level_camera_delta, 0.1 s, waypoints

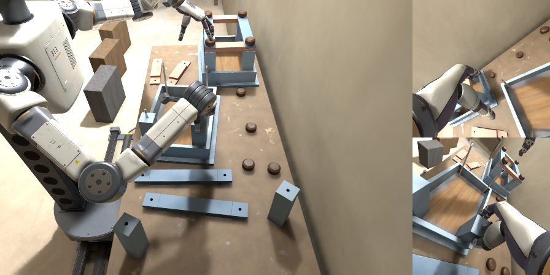R -30 658 686, -2 100 1, 10 -1 99, 54, tips 15 11 125, 24 80 126, 6 80 126, -10 43 56, -22 41 51. L -46 516 1016, 0 100 0, -100 0 -3, 96, tips 15 12 123, 21 -106 124, 4 -106 125, -13 -107 122, -28 -104 102. Camera 821, -1 73 68, 100 1 0

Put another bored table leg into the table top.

R499489500500500500511t500494500i500506500m500506500r500498506l501497503 L492493523500500500500
